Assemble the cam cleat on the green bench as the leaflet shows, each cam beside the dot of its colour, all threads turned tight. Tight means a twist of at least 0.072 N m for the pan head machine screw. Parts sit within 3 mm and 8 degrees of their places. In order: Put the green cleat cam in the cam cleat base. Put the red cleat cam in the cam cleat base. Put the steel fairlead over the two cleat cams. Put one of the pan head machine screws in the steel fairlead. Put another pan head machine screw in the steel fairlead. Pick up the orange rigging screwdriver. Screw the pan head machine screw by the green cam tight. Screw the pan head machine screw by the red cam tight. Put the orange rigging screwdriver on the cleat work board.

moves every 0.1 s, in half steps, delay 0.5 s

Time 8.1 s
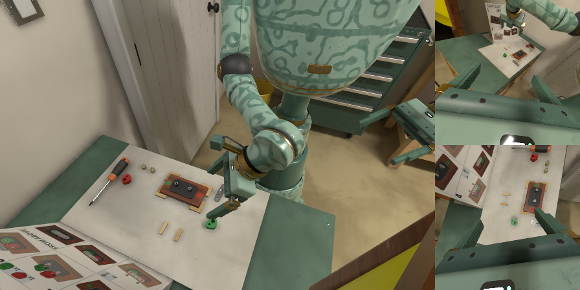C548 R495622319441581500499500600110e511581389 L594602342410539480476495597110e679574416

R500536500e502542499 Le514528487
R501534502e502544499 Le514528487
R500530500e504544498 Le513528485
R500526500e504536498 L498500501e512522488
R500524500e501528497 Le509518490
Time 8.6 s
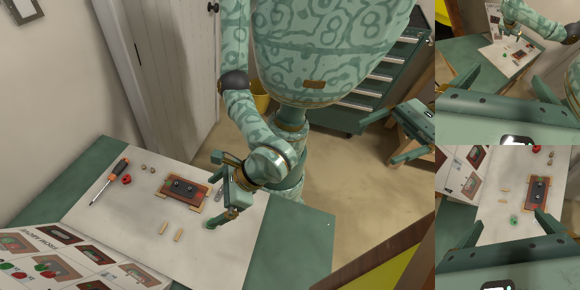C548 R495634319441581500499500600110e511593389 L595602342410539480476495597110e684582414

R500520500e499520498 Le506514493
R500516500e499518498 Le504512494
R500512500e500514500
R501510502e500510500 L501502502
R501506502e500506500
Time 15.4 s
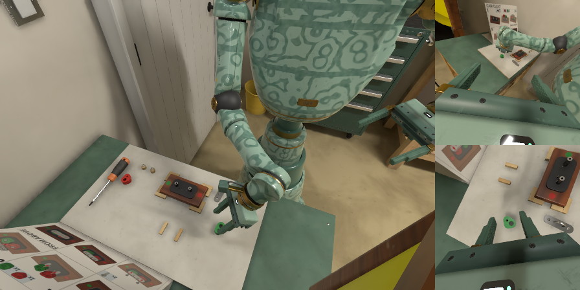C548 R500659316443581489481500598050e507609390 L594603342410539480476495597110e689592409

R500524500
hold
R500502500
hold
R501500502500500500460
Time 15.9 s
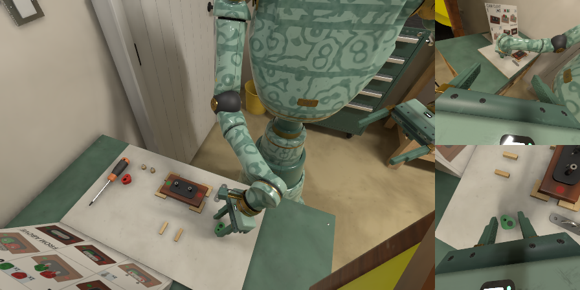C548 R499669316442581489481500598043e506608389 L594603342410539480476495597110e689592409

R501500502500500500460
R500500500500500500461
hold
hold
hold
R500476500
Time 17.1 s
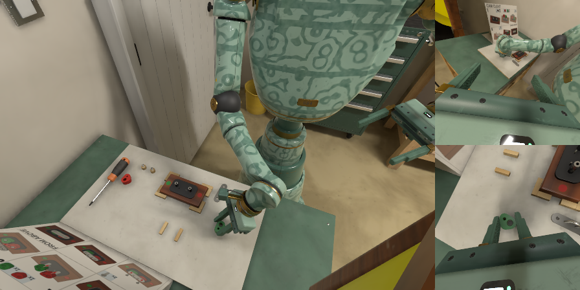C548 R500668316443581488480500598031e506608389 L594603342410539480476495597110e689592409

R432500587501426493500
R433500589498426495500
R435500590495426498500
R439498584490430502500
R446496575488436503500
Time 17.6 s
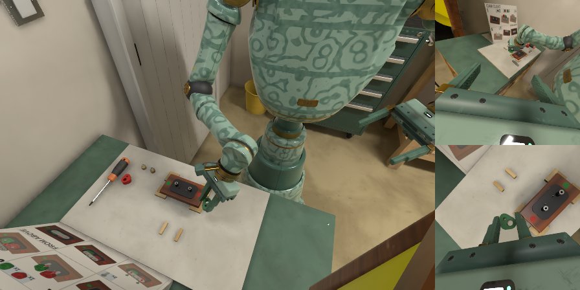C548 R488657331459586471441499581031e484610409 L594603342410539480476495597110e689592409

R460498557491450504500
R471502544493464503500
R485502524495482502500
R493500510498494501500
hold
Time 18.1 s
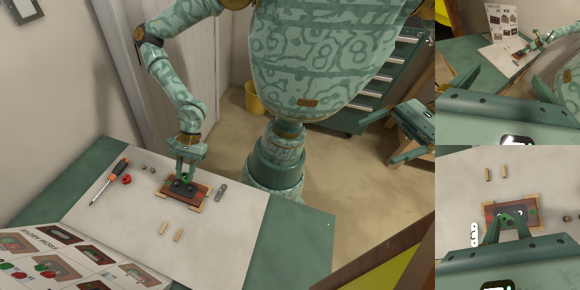C548 R471657354486584447404501528031e445578433 L594602342410539480476495597110e689592409

hold
hold
hold
hold
R500504480
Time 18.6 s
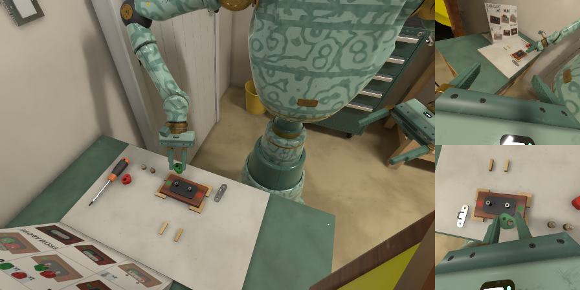C548 R466657362497581441400500505031e439562437 L594603342410539480476495597110e689592409

R501508462
R499510454
R497512455
R501514467
R502514479
R501508488
hold
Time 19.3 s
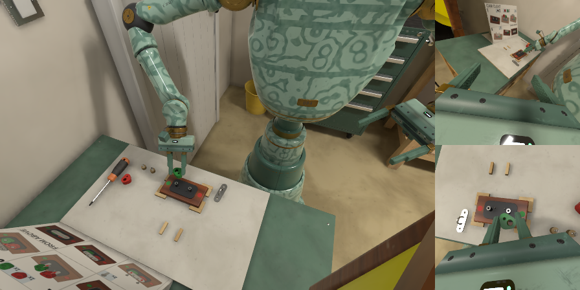C548 R466659355497581441400500506031e440567435 L594603342410539480476495597110e689592409

hold
hold
R498502501
R499504503
R499506503
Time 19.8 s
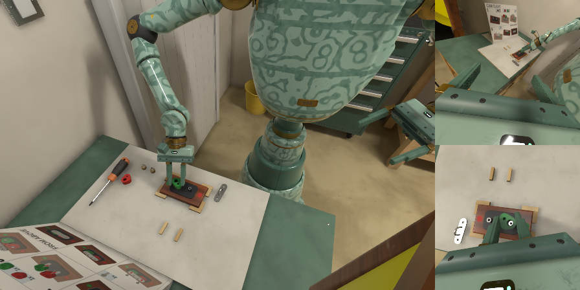C548 R466662349497581441400500506031e442571432 L594603342410539480476495597110e689592409

R500500500500500500500
R498500501
hold
hold
hold
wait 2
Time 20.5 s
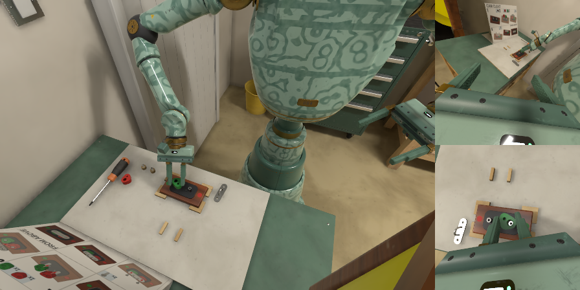C548 R466662349497581441400500505031e442572432 L594603342410539480476495597110e689592409

R501502502
R501506502
R500508500
R500508500
R500508500
R500508500
R500506500
R498506501
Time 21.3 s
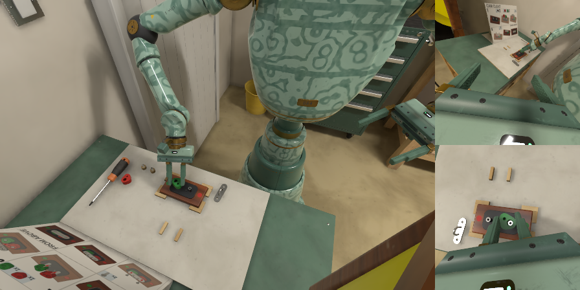C548 R466662350497581441400500505031e442572432 L594603342410539480476495597110e689592409

R498508501
R500508500
R500508500
R500510500
R500514500
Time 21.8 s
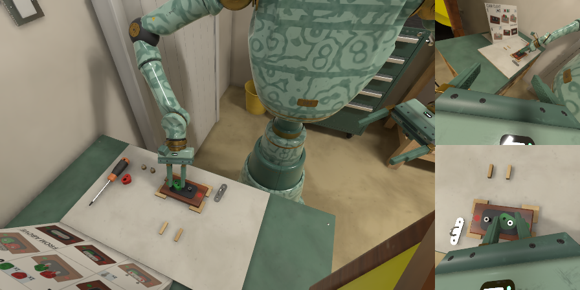C548 R465665349497581441400500505031e443574432 L594603342410539480476495597110e689592409

R500500500
hold
hold
hold
hold
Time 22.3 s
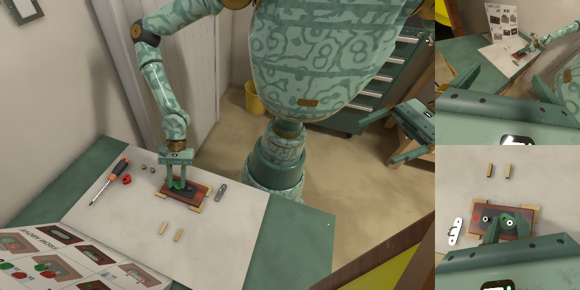C548 R465666349497580440400500505031e444575432 L595602342410539480476495597110e689592409

hold
R500500500502500499510
R500500500502500499508
R500500500
hold
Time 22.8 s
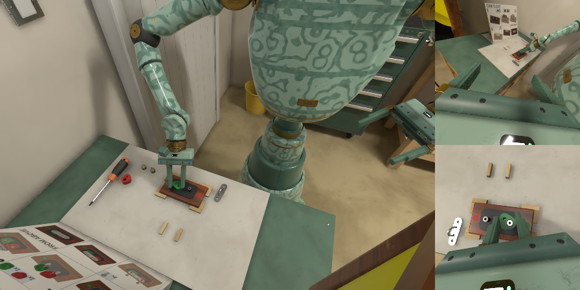C548 R465666349497581441400500505031e443574432 L594603342410539480476495597110e689592409

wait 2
R500478500
R492460501498504501510
R462462508499512503500
R430474516497522503500
R407486522493530503500
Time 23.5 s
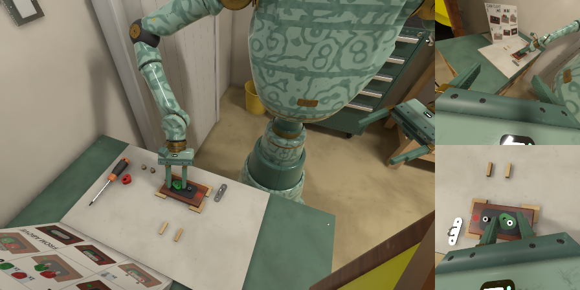C548 R465666349497581441400500505039e443574432 L594603342410539480476495597110e689592409

R391494525491534504500
R385496527491534504500
R387498526491534504500
R398504526491532504500
R414510523493528503500
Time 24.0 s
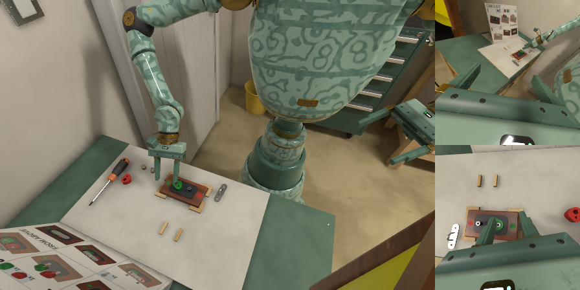C548 R452658353487579440402499521049e440565434 L594603342410539480476495597110e689592409

R436518518495522502500
R457520511495514502500
R478512505
hold
R503500501500502500500
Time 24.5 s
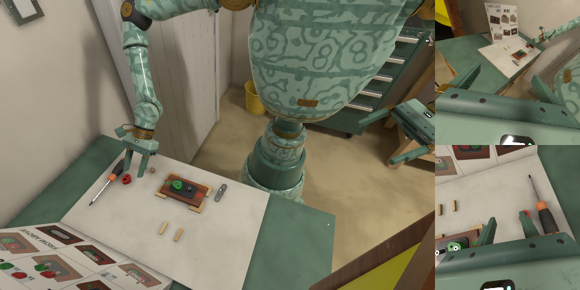C548 R423659359467574441413499549049e439563438 L594603342410539480476495597110e689592409

R502500499
hold
hold
hold
hold
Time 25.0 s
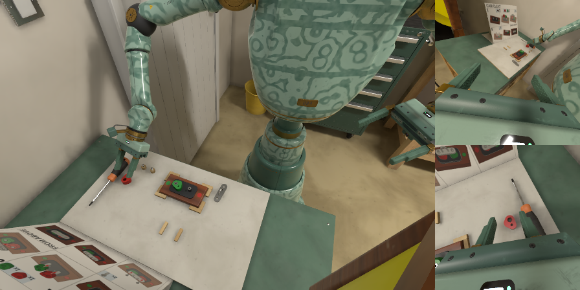C548 R417662361462572442416500554049e441566439 L594603342410539480476495597110e689592409

hold
R498514501500506500492
R496530502500512500500
R499536503501510502500
R501534502500506500500
R501528502
R501520502500502500500
R500510500
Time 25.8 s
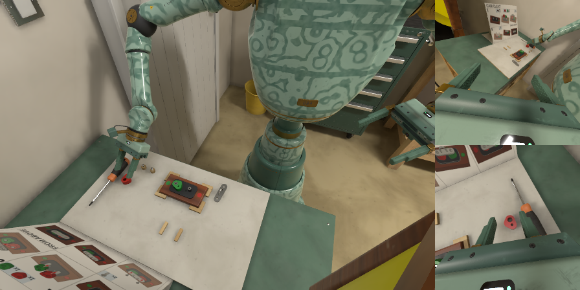C548 R417663361461572443417500556048e442568439 L594603342410539480476495597110e689592409

hold
hold
R501500502500500500460
R501500502500500500460
R500500500500500500469
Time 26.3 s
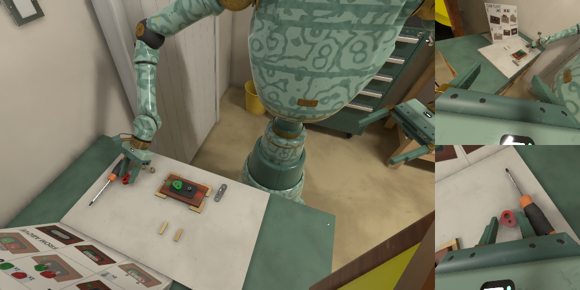C548 R417671361458572445420500561041e446577438 L594603342410539480476495597110e689592409

hold
hold
hold
hold
hold
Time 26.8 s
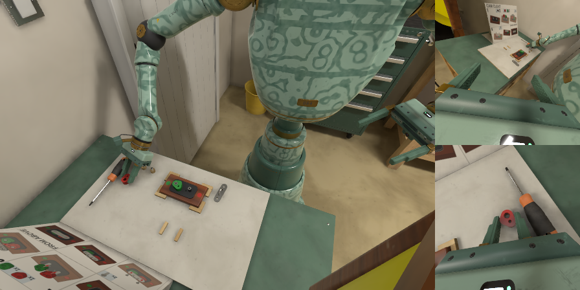C548 R417672361458572445421500561030e446577438 L594603342410539480476495597110e689592409

R498476501e493484508
R500454500498504496500
R510450498493518479500
R519456494487534462500
R527464492482548445500
R533472492480558435500
R535482491483564433500
R535492491488568433500
R533498492490570434500
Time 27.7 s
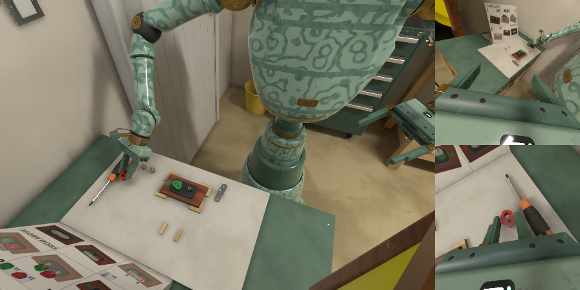C548 R418664361459574446425506565030e443571440 L594603342410539480476495597110e689592409

R533500492493570435500
R534500493497572435500
R536500493500572436500
R536500493505574438500
R536502493508574439500
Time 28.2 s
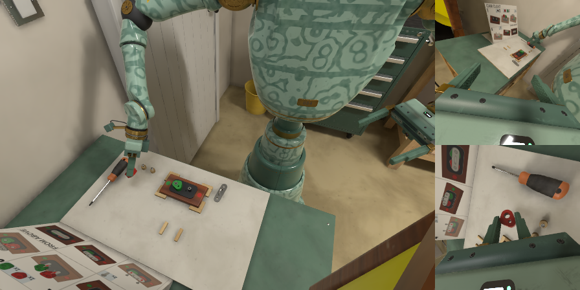C548 R427658359477584451485546587030e439562438 L594603342410539480476495597110e689592409

R536500493513574441500
R538500492516574443500
R536500493520576443500
R536500493524576446500
R536498493529574448500
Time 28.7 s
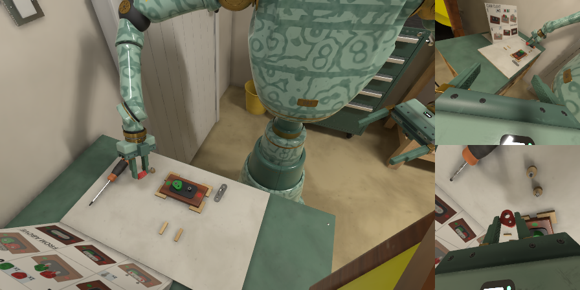C548 R436658356499591458568531567030e438561434 L594603342410539480476495597110e689592409

R536498493532574449500
R535498491534574450500
R536498493540572452500
R536498493542572453500
R536498493546570455500
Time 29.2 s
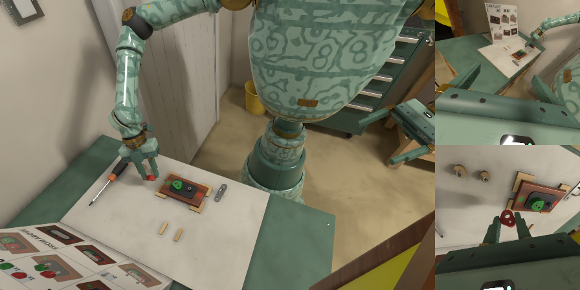C548 R447659354525591467596472495030e440568431 L594603342410539480476495597110e689592409

R534498493550568456500
R533500492553566457500
R532504492553562461500
R528504494549554467500
R523502497540540476500
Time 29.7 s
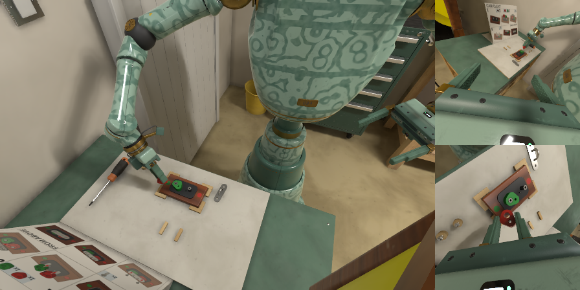C548 R456658352547585476548452427030e442573425 L594603342410539480476495597110e689592409

R516502497528528483500
R508502499516514491500
hold
hold
hold
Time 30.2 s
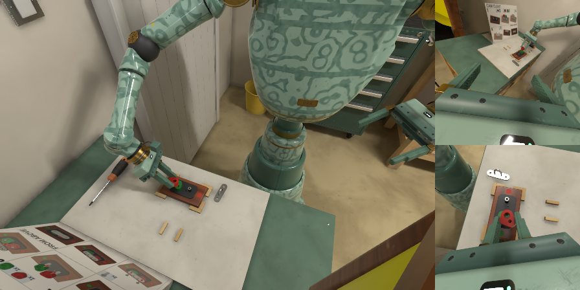C548 R464659350563575483490486402030e445578418 L594603342410539480476495597110e689592409

hold
hold
hold
R515500495
R530500493
R538500492
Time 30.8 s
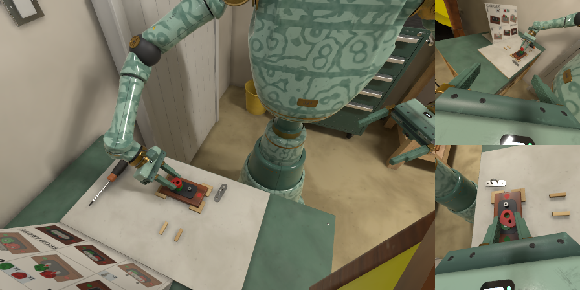C548 R466659349567572485477500403030e446579416 L594603342410539480476495597110e689592409

R537502490
R528506494
R516510497
hold
hold
hold
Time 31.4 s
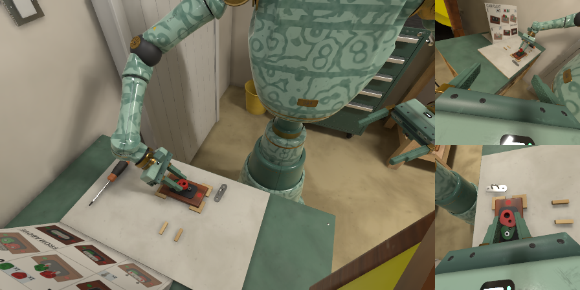C548 R474659348567572485477501403030e446580416 L594603342410539480476495597110e689592409

R501500502
hold
hold
R499502503
R499504503
R503504501
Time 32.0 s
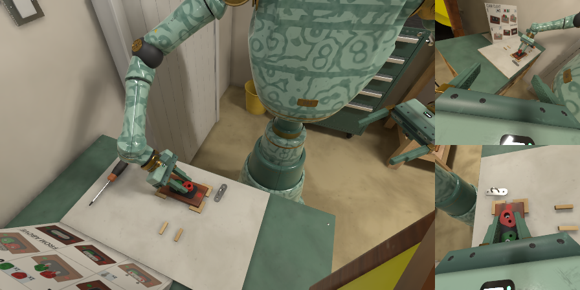C548 R476661347567572485477500403030e447581416 L594603342410539480476495597110e689592409

R502504499
R502504499
R503506501
R503508501
R501500502
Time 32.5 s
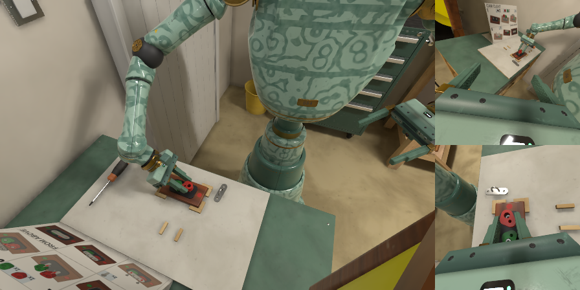C548 R476661348567572485477500403030e447581416 L594603342410539480476495597110e689592409

hold
hold
hold
hold
hold
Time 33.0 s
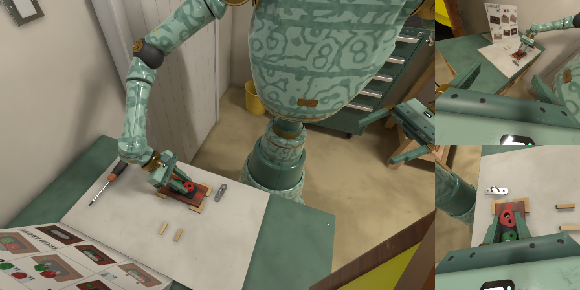C548 R476662348567572484477500403030e447582416 L594603342410539480476495597110e689592409

R502500499
R502504499
R500506500
R500508500
R500508500
R501506502
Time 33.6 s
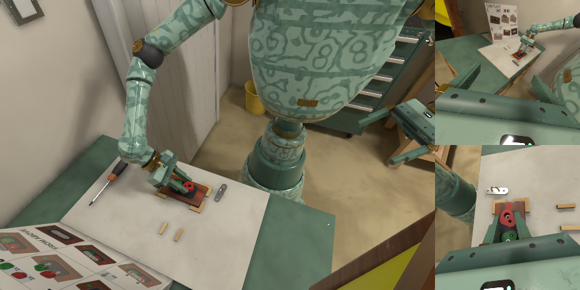C548 R476662348567572485477500403030e447582416 L594603342410539480476495597110e689592409

R501506502
R500508500
R500508500
R500508500
R500508500
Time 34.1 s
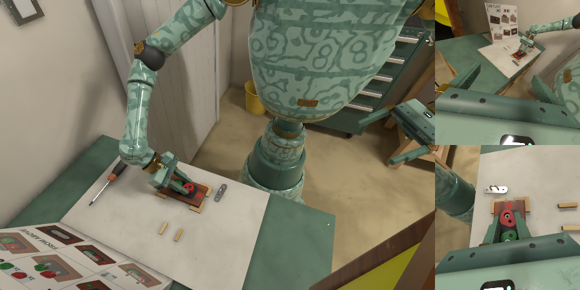C548 R476664348567572485477500403030e448583415 L594603342410539480476495597110e689592409

R501508502
R501510502
R500500500
hold
hold
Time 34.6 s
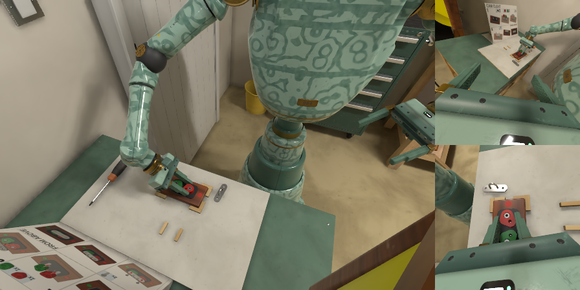C548 R476666348568572484477500403030e449584414 L594603342410539480476495597110e689592409

hold
hold
hold
R500500500502500499510
R501500502502500499507
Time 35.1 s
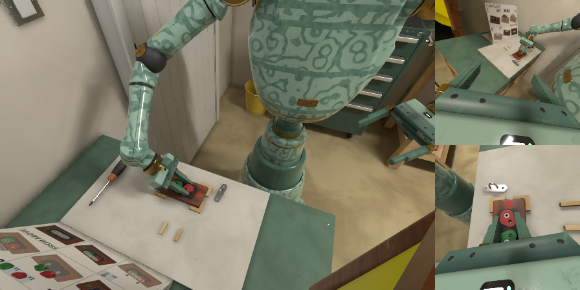C548 R476666347567572485477500403030e449584414 L594603342410539480476495597110e689592409

hold
hold
hold
hold
R500478500498500501500
R502460499493496503500
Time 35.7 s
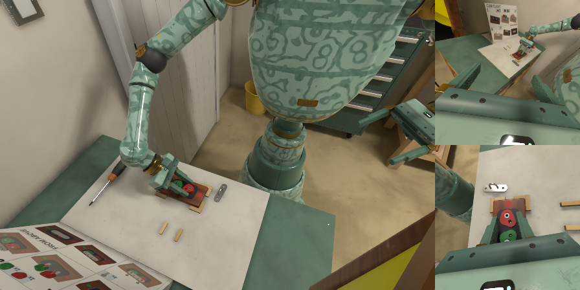C548 R476666348568572485477501403037e450584414 L594603342410539480476495597110e689592409

R506462499477478512500
R513474499461458522500
R517486499449444529500
R517492499443436534500
R520494500445432538500
R520494500447430539506
R520498500449428538500
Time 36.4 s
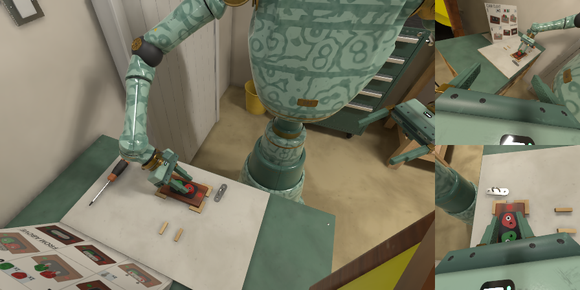C548 R477660348565574484484492402037e446580417 L594603342410539480476495597110e689592409

R520500500452428539500
R520500500455426542500
R518500501459424545500
R520502500461422546500
R520502500466424546500
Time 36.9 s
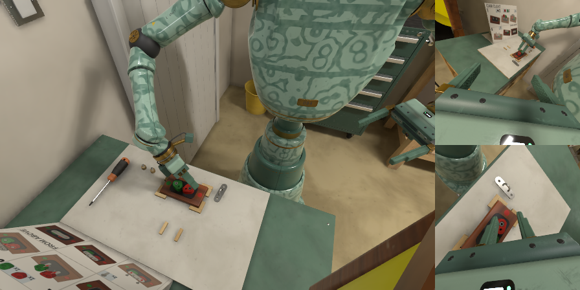C548 R482657347549584478555450433043e444577423 L594603342410539480476495597110e689592409

R520500500468424547500
R518500501471422548500
R517500499476420550500
R517500499479422551500
R517500499482422552500
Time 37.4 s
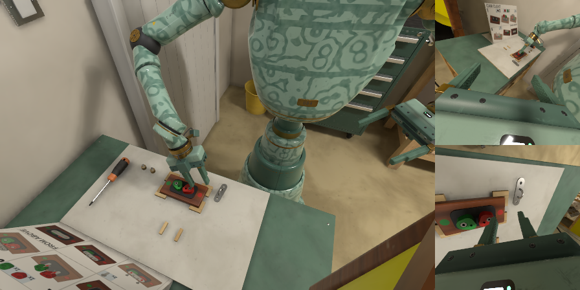C548 R487658347533590471594466501043e445577424 L594603342410539480476495597110e689592409

R520498500484422553500
R520498500489422553500
R520500500492422556500
R518502501495424557500
R520502500497424558500
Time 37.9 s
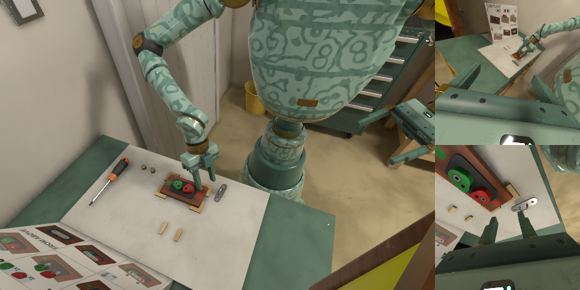C548 R492658347512592464563521575043e447581422 L594603342410539480476495597110e689592409

R520504500502424558500
R518508501506426558500
R517510499507432556500
R515508500507440550500
R512506501507454541500
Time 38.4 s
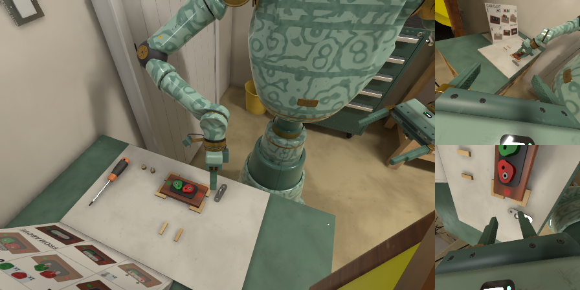C548 R497658347493590457480541589043e451586416 L594603342410539480476495597110e689592409

R509504500506468528500
R504502500504484514500
hold
R501500502500500500500
hold
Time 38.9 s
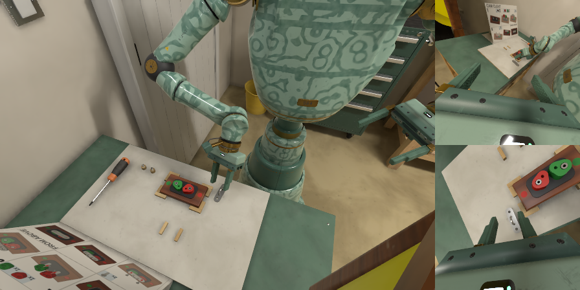C548 R502660347478585452420513559043e455591410 L594603342410539480476495597110e689592409

hold
R500500500
hold
hold
R498516501500500500477
